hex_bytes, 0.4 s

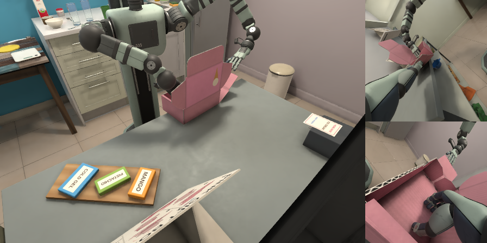R 7 545 724, 4 100 -5, 78 0 63, 47, tips 13 12 104, 17 72 105, 3 70 105, -10 71 103. L 267 510 1013, -13 98 -17, 60 21 77, 25, tips 46 -87 63, 23 -121 82, 3 -129 86, -15 -122 82. Base. Camera 1379, -2 65 76, 100 3 0

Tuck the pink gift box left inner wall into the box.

80080080080080080065180080080080080080080080080080080080076D7EE7C77D7809835B24800800800800800800800800800800800800800800800
